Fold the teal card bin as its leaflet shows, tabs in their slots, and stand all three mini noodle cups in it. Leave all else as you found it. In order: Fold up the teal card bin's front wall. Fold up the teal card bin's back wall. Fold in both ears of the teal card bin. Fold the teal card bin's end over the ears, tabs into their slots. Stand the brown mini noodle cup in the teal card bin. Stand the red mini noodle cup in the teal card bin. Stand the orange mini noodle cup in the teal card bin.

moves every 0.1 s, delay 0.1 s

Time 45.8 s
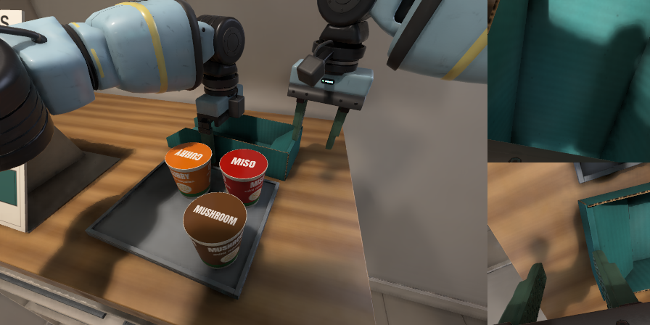C539 R532554332497600502409497542055e589517281 L489571353499600500541501591108e442518292 E503538

R492504504504499510500
R491508505506500514500
R490509506506500514476
R488507506504500510500
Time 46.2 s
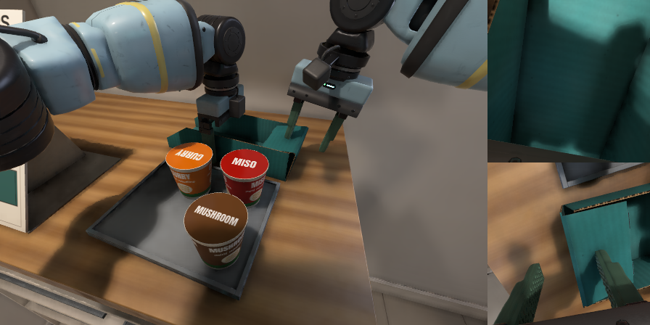C539 R529555334483598508411481540056e593518280 L489571353500600499541501591108e442518292 E503538

R486506507501500503481
R490517505497500494500
R495528503494500487497
R499526501492500484500e470498509
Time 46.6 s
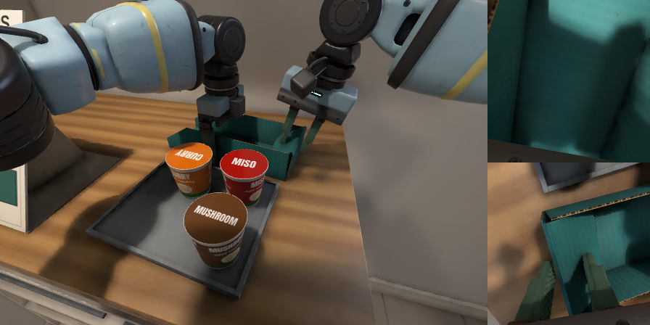C539 R524560336482598508411480540028e592521281 L489571352500600499541501591108e442518292 E503538

R501515500493500484473
R505505498496500490500
R506503497
R504506499
